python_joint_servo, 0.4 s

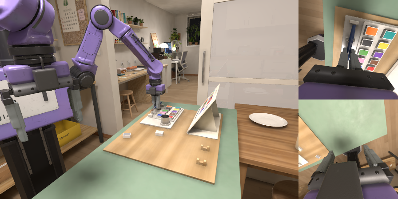R joints 135 12 62 81 104 103 -156, 489 -15 230, 0 0 -100, 0 -100 0, 94. L joints 159 12 -53 119 29 -46 -128, 291 542 54, 0 0 -100, 96 28 0, 11. Torso joints 674. Base. Camera 846 -93 371, -66 69 -31, 73 68 -5
right.servo_j([2.364, 0.207, 1.085, 1.412, 1.819, 1.791, -2.728])
right.gripper.move(0.094)
left.servo_j([2.767, 0.210, -0.933, 2.083, 0.497, -0.798, -2.242])
left.gripper.move(0.011)
torso.move(0.674)
base.move(0.000, 0.000, 0.000)

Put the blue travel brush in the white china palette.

right.servo_j([2.364, 0.208, 1.085, 1.413, 1.819, 1.791, -2.728])
left.servo_j([2.742, 0.249, -0.917, 2.084, 0.486, -0.741, -2.262])
left.gripper.move(0.007)
